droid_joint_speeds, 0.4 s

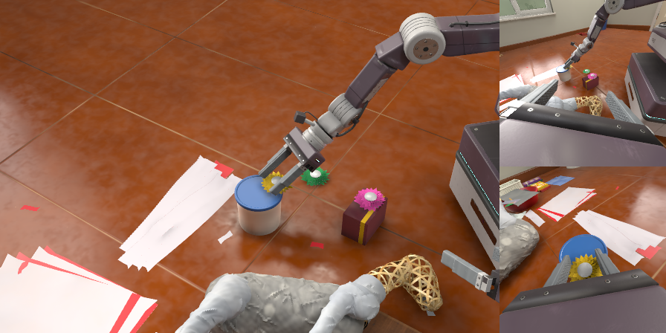R joints 9 81 68 136 27 27, 704 -207 132, 78 19 -60, 24 -97 0, 56. L joints 48 52 91 52 89 11, 411 270 342, 26 -89 -38, -94 -14 -31, 110. Torso joints 9. Camera 905 930 1287, -10 -72 -69, -98 17 -4

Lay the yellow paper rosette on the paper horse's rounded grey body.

[0.00, -0.01, 0.03, 0.03, 0.01, -0.03, 0.20, 0.00, 0.00, 0.00, 0.00, 0.00, 0.00, 0.00, 0.000]
